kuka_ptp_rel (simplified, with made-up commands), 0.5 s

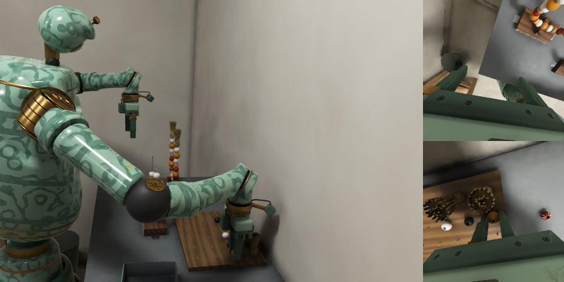R joints 61 47 -58 82 99 -107 70, 538 -336 31, 0 0 -100, -12 -99 0, 24. L joints 81 79 -63 133 135 -121 95, 360 332 215, 0 -1 -100, 1 -100 1, 110. Torso joints 276. Base. Camera 123 -1173 583, 35 90 -25, 94 -35 6

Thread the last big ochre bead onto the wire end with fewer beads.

R: PTP_REL {A1 5.87, A2 2.14, A3 -2.14, A4 9.17, A5 8.80, A6 -8.43, A7 11.96}
R: GRIP(0.0)
L: PTP_REL {A1 -0.03, A2 0.04, A3 0.01, A4 -0.01, A5 -0.03, A6 0.05, A7 -0.08}
